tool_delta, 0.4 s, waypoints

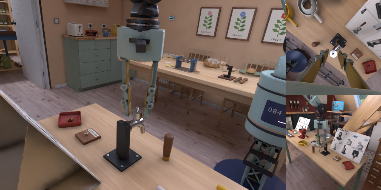R 0 258 522, 0 100 0, -99 0 16, 45. Camera 421, 3 37 93, 100 -7 0

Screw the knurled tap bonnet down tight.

R500500500500500424500
